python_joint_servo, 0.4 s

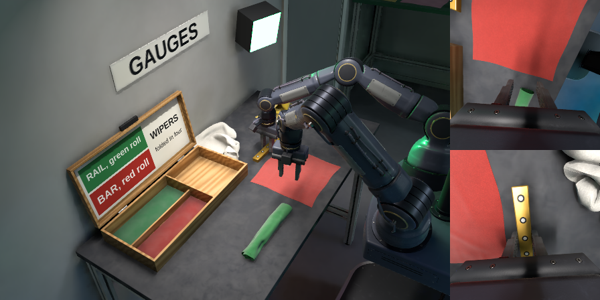R joints -7 72 3 49 -26 65 -67, 646 -101 15, 0 0 -100, 100 -5 0, 26. L joints -8 39 14 102 -37 52 -35, 450 91 102, 0 0 -100, -98 -17 0, 45. Torso joints 492. Base. Camera -31 1070 1068, 48 -63 -62, -82 -56 -7
right.servo_j([-0.123, 1.261, 0.059, 0.848, -0.445, 1.128, -1.164])
right.gripper.move(0.026)
left.servo_j([-0.136, 0.689, 0.244, 1.787, -0.637, 0.911, -0.606])
left.gripper.move(0.045)
torso.move(0.492)
base.move(0.000, 0.000, 0.000)

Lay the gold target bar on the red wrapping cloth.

right.servo_j([-0.128, 1.243, 0.060, 0.854, -0.444, 1.141, -1.163])
right.gripper.move(0.017)
left.servo_j([-0.138, 0.673, 0.230, 1.807, -0.628, 0.900, -0.559])
